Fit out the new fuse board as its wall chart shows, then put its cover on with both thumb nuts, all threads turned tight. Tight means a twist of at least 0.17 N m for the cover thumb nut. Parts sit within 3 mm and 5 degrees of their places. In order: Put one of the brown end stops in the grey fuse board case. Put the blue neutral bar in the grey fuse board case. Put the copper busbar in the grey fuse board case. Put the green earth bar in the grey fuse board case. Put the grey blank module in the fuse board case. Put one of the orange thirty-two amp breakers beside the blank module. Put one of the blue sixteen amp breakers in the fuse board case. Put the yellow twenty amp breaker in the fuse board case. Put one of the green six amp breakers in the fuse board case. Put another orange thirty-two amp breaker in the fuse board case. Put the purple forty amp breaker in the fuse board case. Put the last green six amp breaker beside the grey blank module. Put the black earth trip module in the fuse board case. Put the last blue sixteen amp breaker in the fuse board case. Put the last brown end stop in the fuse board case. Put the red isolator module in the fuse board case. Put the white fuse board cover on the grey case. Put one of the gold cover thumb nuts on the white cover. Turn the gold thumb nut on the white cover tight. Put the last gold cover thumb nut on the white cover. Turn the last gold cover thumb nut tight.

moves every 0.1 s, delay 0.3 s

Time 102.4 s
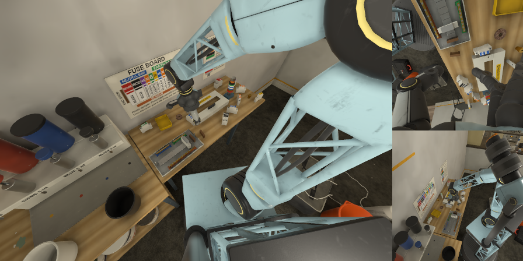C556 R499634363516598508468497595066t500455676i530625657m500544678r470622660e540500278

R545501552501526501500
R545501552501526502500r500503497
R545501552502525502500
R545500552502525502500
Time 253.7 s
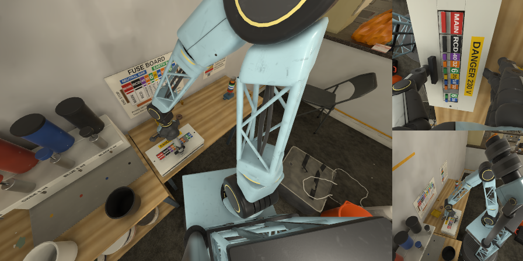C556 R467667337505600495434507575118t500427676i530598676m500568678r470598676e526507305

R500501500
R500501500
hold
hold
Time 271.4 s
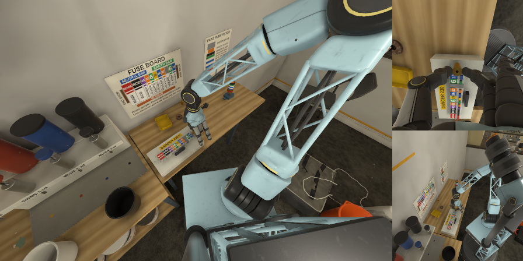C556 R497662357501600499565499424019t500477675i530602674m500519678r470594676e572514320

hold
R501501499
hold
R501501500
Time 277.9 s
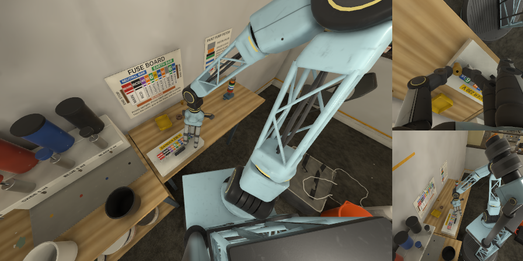C556 R498664357498600497471497404020t500477675i530602674m500520678r470594676e560509312

R500500500500547499500
R500500501500546499500
R500499500500544498500
R500499500500544498500
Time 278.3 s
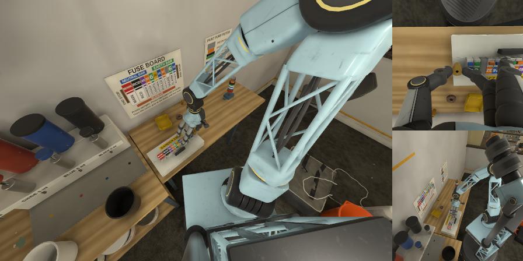C556 R498664357498600499416498445020t500477675i530602674m500520678r470594676e551506305

R500500501500545499500
R501500501500546500500
R501500500500545500500
R501500500500545499500
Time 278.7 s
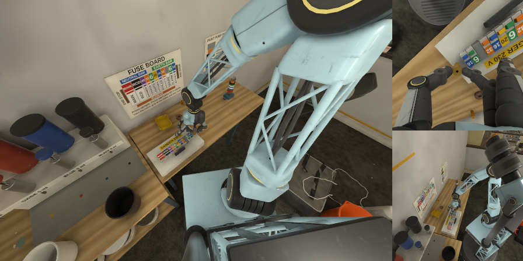C556 R497664357500600500400500507020t500477675i530602674m500519678r470594676e546505302

R501499500500546499500
R501500500500546500500
R501500500500546500500
R501499500500546500500
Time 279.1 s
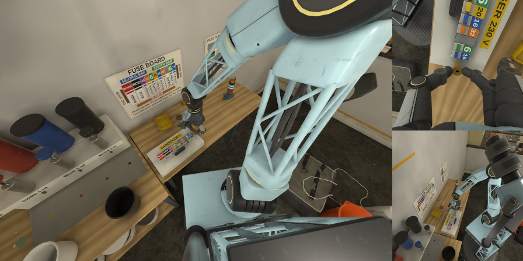C556 R498664357500600500425500566020t500477675i530602674m500520678r470594676e543504300

R501500500500546500500
R501500500500545500500
R501500500500545500500
R501500500500546500500
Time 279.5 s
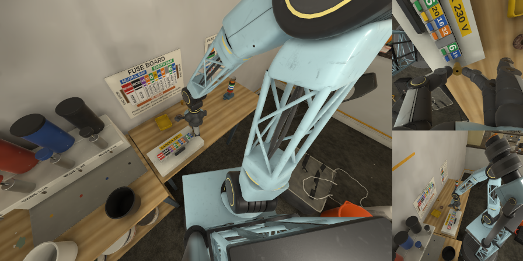C556 R498663357500600500482499598020t500476675i530602674m500519678r470594676e540504299

R501499500500546500500
R501500500499545500500
R500500499499544500500
R500500499500543500500
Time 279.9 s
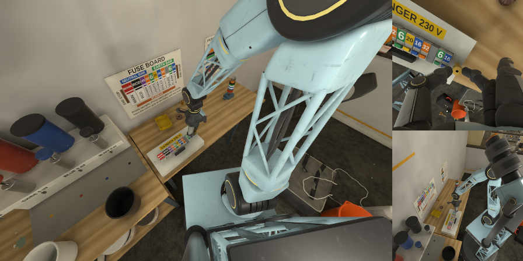C556 R498664357500600501546500589020t500476675i530602674m500519678r470594676e538504297

R501499499500544500500e500500499
R501499500500544500500
R500500500500544500500
R500500499500544500500
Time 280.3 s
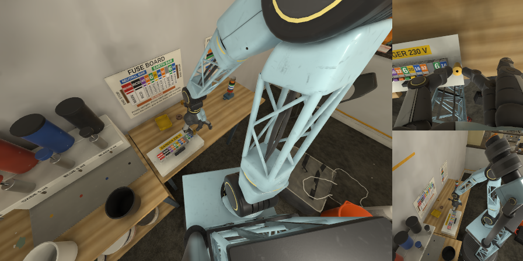C556 R498664357500600500590500544020t500476675i530602674m500519678r470594676e536504297

R500500499500544500500
R500500500500543500500
R500499500500543500500
R500499500500543500500
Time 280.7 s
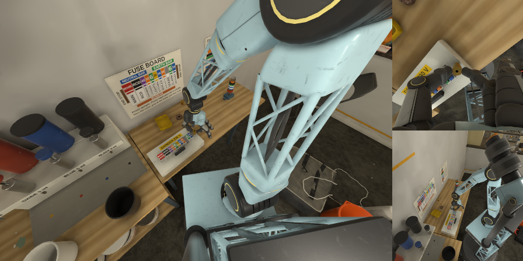C556 R498664357499600500598501481020t500476675i530602674m500519678r470594676e535503296

R500500500500531500500
R500500500500514500500
hold
hold
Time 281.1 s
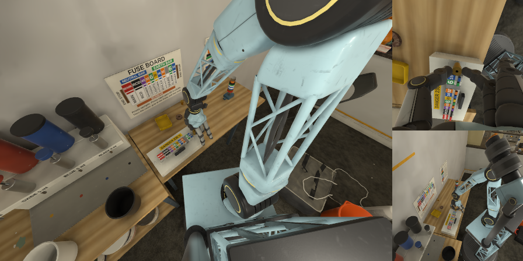C556 R498664357500600501570501429020t500476675i530602674m500519678r470594676e534503295

R500497500500500500500t500507498i500504498m500490496
R499494500500498500500t500502499i500501499m500498499
R499493500500483500500t500499500i500499500m500501500
R500494500500466500500i500499501
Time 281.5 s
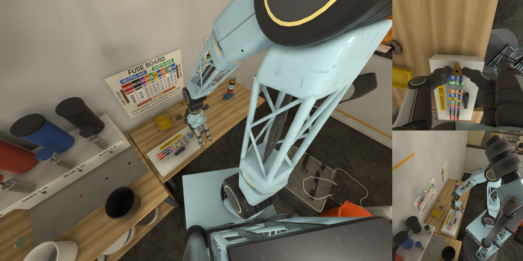C556 R498664357500600500565501424020t500476675i530602674m500519678r470594676e534503295

R501497500500458500500t500497500i500496502m500501500
R500499500500456500500t500495500i500507496m500506500r500512495
R500500500500456500500i500514490m500506500r500520489
R500501500500457500500i500513491r500517490
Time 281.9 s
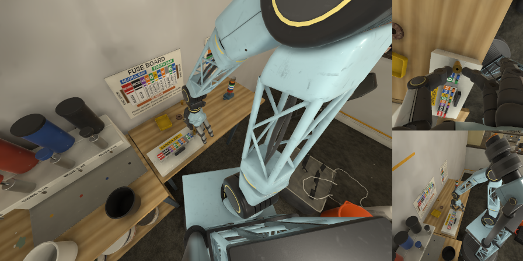C556 R498661357500600500586501448020t500476675i530602674m500520678r470594676e535503293

R501500501500457500500t500499501i500514489r500516489
R500500500500456500500i500513490m500501500r500512491
R500500500500456500500i500511491r500510493
R500500500500457500500i500505496r500506495
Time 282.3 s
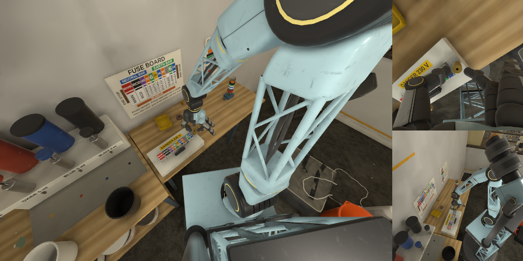C556 R498661357500600500600500508030t500472675i530610669m500525678r470612667e536503294

R500500500500457500500i500505496
R500500501500457500500
R500500501500457500500i500505496r500501499
R500499500500457500500
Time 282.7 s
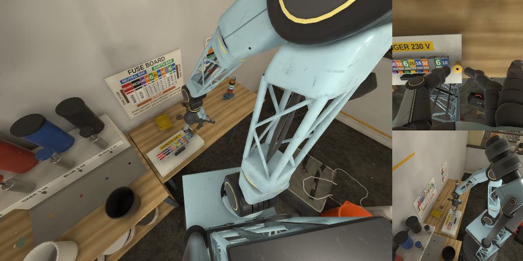C556 R498661357500600500575500566031t500471676i530619662m500526678r470623658e537503294

R500499500500456500500
R500500500500456500500
R500500500500457501500
R500500500500457501500
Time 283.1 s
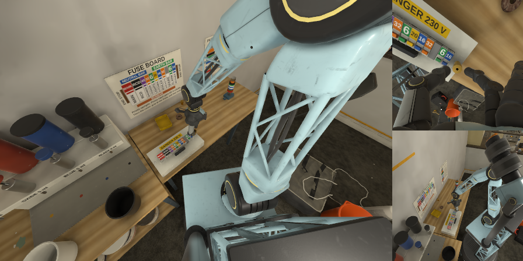C556 R498661357500600500523500597031t500472676i530624658m500526678r470624657e538503295

R500500500500456500500
R500500500500455500500
R500500500500455500500e507501504
R500500499500455500500
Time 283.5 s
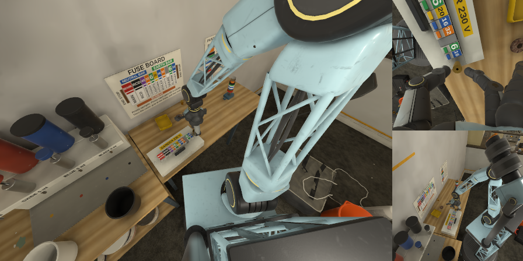C556 R497661357500600500461499592031t500472676i530625657m500526678r470625657e539503296

R500500500500455500500
R499500500500455500500
R500500500500455500500
R501500500500455500500
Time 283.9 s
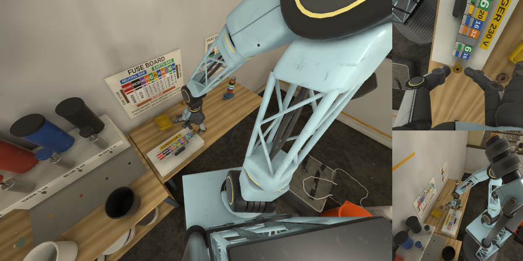C556 R497661357500600500413500549031t500472676i530625657m500526678r470625657e541503297

R500500499500454500500
R500500499500454500500
R500500500500455500500
R500499500500455500500
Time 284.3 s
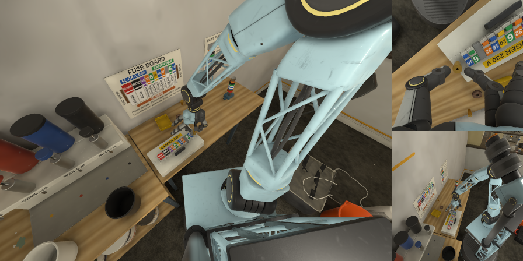C556 R497661357500600500401500486031t500472676i530625657m500526678r470625657e543504298

R500499500500455501500
R501500500500454501500
R501500500500454500500
R501501500500453500500e513503508
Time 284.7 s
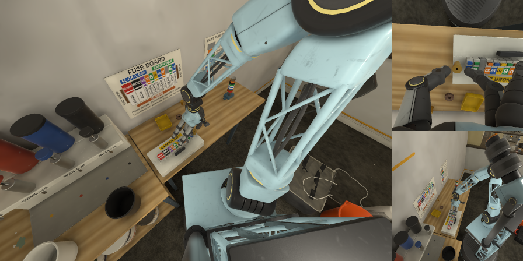C556 R497661357500600500431500428031t500472676i530625657m500526678r470625657e546504300

R500502500500451500500
R501503500500458500500
R500502500501476500500
hold
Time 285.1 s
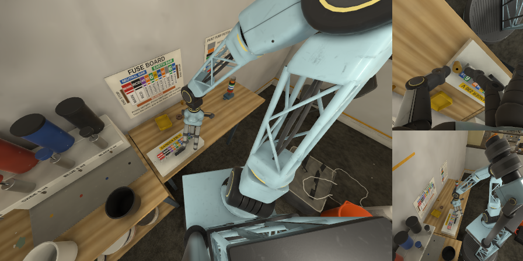C556 R498661357500600500491500400031t500472676i530625657m500526678r470625657e550504302

hold
hold
R500502500t500504500m500497500
R499503499t500506500m500495500
